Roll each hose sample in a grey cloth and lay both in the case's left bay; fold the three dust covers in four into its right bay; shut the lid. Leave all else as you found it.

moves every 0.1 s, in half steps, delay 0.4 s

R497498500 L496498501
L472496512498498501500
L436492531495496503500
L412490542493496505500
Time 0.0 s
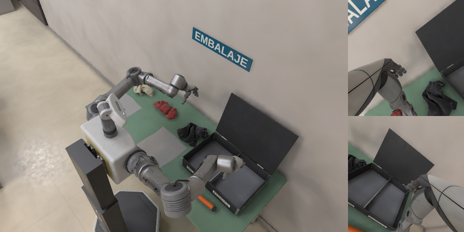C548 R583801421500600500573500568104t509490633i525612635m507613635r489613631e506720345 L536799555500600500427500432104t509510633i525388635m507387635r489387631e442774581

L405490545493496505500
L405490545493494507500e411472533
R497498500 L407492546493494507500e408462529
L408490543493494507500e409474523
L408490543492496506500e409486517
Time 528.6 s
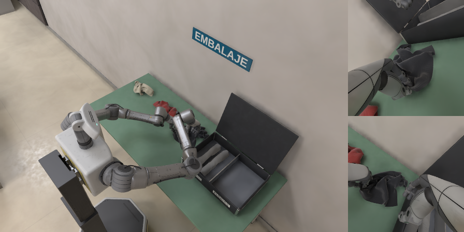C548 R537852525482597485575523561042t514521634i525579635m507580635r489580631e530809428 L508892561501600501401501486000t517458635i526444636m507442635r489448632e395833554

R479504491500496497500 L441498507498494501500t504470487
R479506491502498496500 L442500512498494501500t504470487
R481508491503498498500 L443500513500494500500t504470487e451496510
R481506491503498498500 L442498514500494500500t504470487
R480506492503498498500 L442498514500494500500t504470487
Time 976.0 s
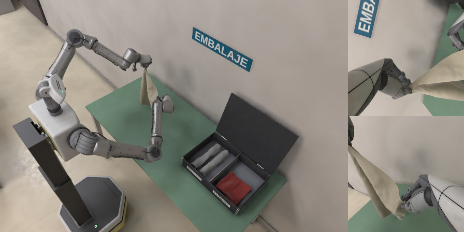C548 R482837589440566545560501580000t518545635i527553635m506552635r489551632e474826462 L456787627481586548407501463000t517457635i527447635m508447636r489448631e356715596

R518446495475504476500t504530486 L491518511484488487500t504470486
R518446495475504476500t504530486 L491518511484488487500t504470486
R519446492477504475500t504530486 L493518510482490488500t504470486
R519446492478504476500t504530486 L494516509481490487500t504470486
R520448493477506477500t504530486 L495516506482490485500t504470486
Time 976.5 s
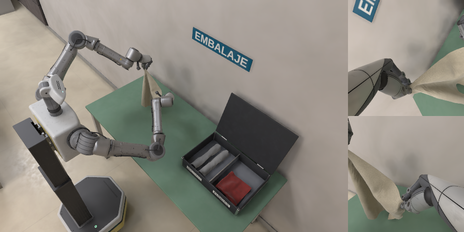C548 R490828584457583537566501575000t518545635i527553635m506552635r489551632e480813463 L456792628481593533414501448000t517457635i527447635m508447636r489448631e356718599

R520448493475506476500t504530486 L491518509484490487500t504470486
R517448493477504475500t504530486 L493518510482490488500t504470486
R517448493478504476500t504530486 L494518509482488488500t504470486
R520450491477504477500t504530486 L493520507484488487500t504470486
R515458494481504479500t504530486 L493514505487492489500t504470486
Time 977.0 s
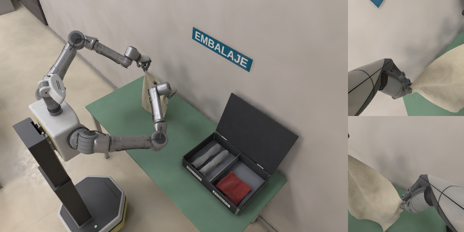C548 R497815582479596519570501571000t518545635i527553635m506552634r489551632e484796471 L455798630491598515420502439000t517456635i527447635m508447636r489448631e352723605

R505476497t504530486 L495506503493496493500t504470486
Rt504530486 Lt504470486
Rt504530486 Lt504470486
R499498498500500500500t504530486 Lt504470486
R499498498t504530486 Lt504470486
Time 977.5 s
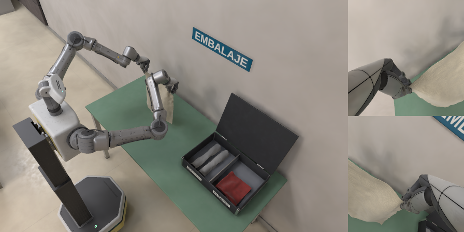C548 R503803580499600501573500568000t518545635i527553635m506552634r489551632e484784478 L455803632500600500426500432000t517456635i527447635m508447636r489448631e348727610

Rt504530486 Lt504470486
Rt504530486 Lt504470486
Rt504530486 Lt504470486
Rt504530486 Lt504470486
Rt504530486 Lt504470486
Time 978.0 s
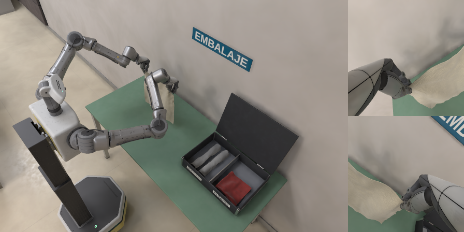C548 R503803579500600500573500568000t518545635i527553635m506552634r489551632e484784478 L455803632501600500427501432000t517456635i527447635m508447636r489448631e348727610

Rt504530486 Lt504470486
R496498498t504530486 Lt504470486
Rt504530486 Lt504470486
Rt504530486 Lt504470486
Rt504530486 Lt504470486
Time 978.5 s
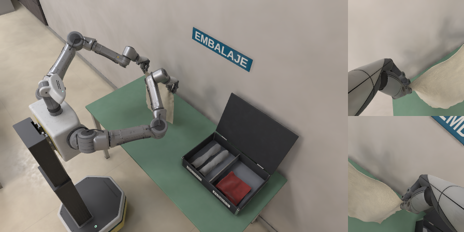C548 R503803580499600500573500568000t518545635i527553635m506552634r489551632e484784478 L455803632501600500427500432000t517456635i526448635m509447636r489448631e348727610

Rt504530486 Lt504470486
Rt504530486 Lt504470486
Rt504530486 Lt504470486
Rt504530486 Lt504470486
Rt504530486 Lt504470486
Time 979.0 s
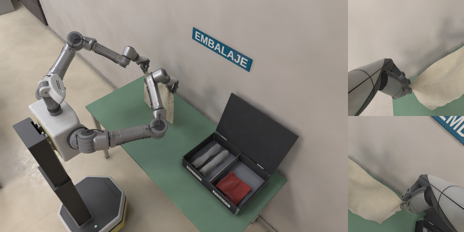C548 R503803580500600500573500568000t518545635i527553635m506552634r489551632e484784478 L455803632501600500427500432000t517456635i526448635m509447636r489448631e348727610

Rt504530486 Lt504470486
Rt504530486 Lt504470486
Rt504530486 Lt504470486
Rt504530486 Lt504470486
Rt504530486 Lt504470486
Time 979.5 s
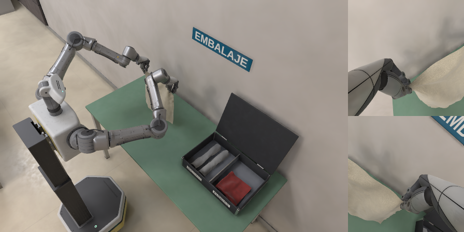C548 R503803580500600500573500568000t518545635i527553635m506552634r489551632e484784478 L455803632501600500427500432000t517456635i526448635m509447636r489448631e348727610

Rt504530486 Lt504470486
Rt504530486 Lt504470486
Rt504530486 Lt504470486
Rt504530486 Lt504470486
Rt504530486 Lt504470486
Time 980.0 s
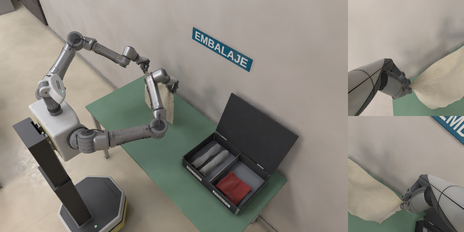C548 R503803580500600500573500568000t518545635i527553635m506552634r489551632e484784478 L455803632501600500427500432000t517456635i526448635m509447636r489448631e348727610

Rt504530486 Lt504470486
Rt504530486 Lt504470486
Rt504530486 Lt504470486
R499506498499500498500t504530486 L497506500t504470486
R503520500t504530486 L497520502501500502500t504470486e516512498
R506530501t504530486 L498532504t504470486e519516499
R507534500t504530486 L499534506t504470486
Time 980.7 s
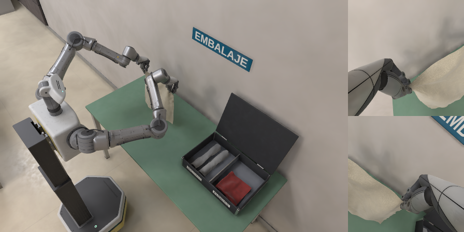C548 R503803580500600500573500568000t518545635i527553635m506552634r489551632e484784478 L455803632501600500427500432000t517456635i526448635m509447636r489448631e348727610

R496532491t504530486 L490532497t504470486
R479530481502500496500t504530486 L477532485502498499500t504470486
R469530473t504530486 L467530474502498496500t504470486
R468530471502500496500t504530486e503524473 L466530470504500495500t504470486
R470532472503500498500t504530486e503522473 L469532470t504470486
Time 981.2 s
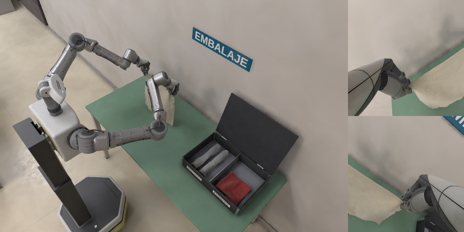C548 R504811579500600500573500568000t518545635i527553635m506552634r489551632e484788477 L454811633500600500427500432000t517456635i526448635m509447636r489448631e349730611

R470534472503500498500t504530486 L472534474502500496500t504470486
R472534474502500496500t504530486 L472534474502500496500t504470486
R469534473502500496500t504530486 L469534473502500496500t504470486
R468534471503500498500t504530486 L468534471t504470486e492520513
R469534470503500498500t504530486 L468534471503502498500t504470486e495520511
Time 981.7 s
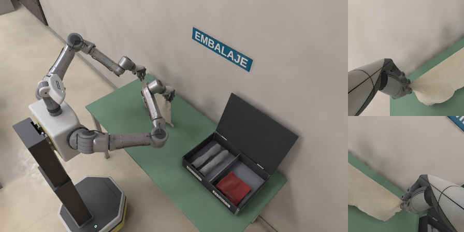C548 R497820572504600503573495568000t518545635i527553635m506552634r489551632e485796467 L447820626503600503427505432000t517457635i526448635m509447636r489448631e344733615

R470532472t504530486 L469532470503502498500t504470486
R470534472500500497500t504530486 L469536470502500496500t504470486
R469534473502500496500t504530486 L469536473502500496500t504470486
R469536473503500498500t504530486 L469536473503500498500t504470486
R470534472503500498500t504530486 L469532473503500498500t504470486
